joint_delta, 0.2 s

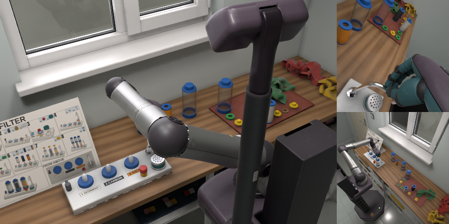R joints -85 56 -80 91 18 83 95, 448 174 1017, 0 0 -100, -1 -100 0, 0, tips 15 42 123, 23 52 124, 7 52 125, -10 40 64, -21 39 58. Torso joints 666. Base. Camera -507 595 1868, 70 -37 -61, -49 -87 -4

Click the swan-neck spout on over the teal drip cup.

R502501501498501500500500t501505498i500499499m500496498r500500500l500500500 B500500500
